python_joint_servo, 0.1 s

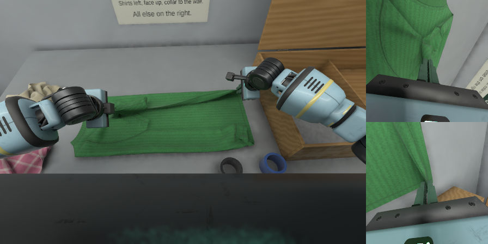R joints 72 37 -66 85 42 -65 133, 628 -236 63, 51 4 -86, 86 5 51, 5. L joints 63 54 -64 120 32 -78 -24, 495 259 99, 55 4 -83, 83 5 55, 1. Torso joints 475. Base. Head 0 57. Camera 136 0 581, 54 0 -84, 0 -100 0
right.servo_j([1.258, 0.645, -1.145, 1.476, 0.742, -1.127, 2.322])
right.gripper.move(0.005)
left.servo_j([1.101, 0.937, -1.116, 2.098, 0.567, -1.363, -0.421])
left.gripper.move(0.001)
torso.move(0.475)
base.move(0.000, 0.000, 0.000)
head.move(-0.001, 0.999)

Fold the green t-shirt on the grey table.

right.servo_j([1.241, 0.653, -1.155, 1.491, 0.710, -1.102, 2.347])
right.gripper.move(0.007)
left.servo_j([1.044, 0.939, -1.144, 2.101, 0.478, -1.323, -0.383])
left.gripper.move(0.000)
torso.move(0.474)
